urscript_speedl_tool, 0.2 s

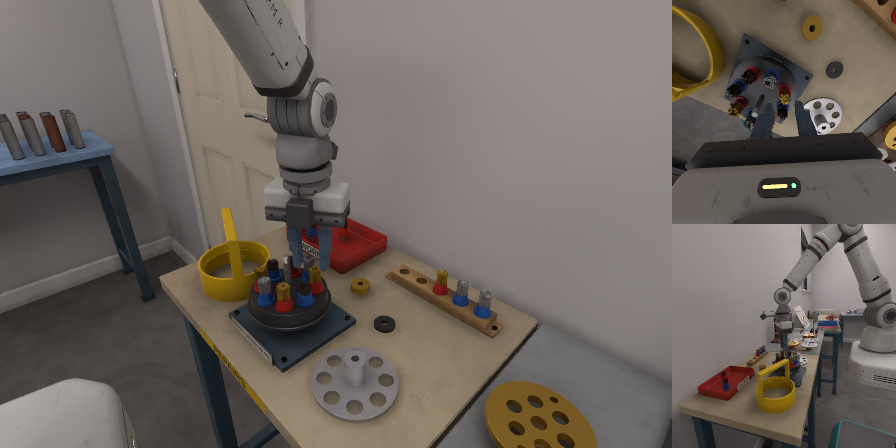R -41 314 472, 1 100 1, 97 0 -24, 31. Base. Camera 1243, -1 47 88, 100 1 0

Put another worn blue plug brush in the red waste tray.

speedl(in_tool([-0.045, -0.007, 0.001, 0.00, -0.01, 1.29]), a=5)
rq_move(184)
set_base([0.000, 0.000, 0.00])
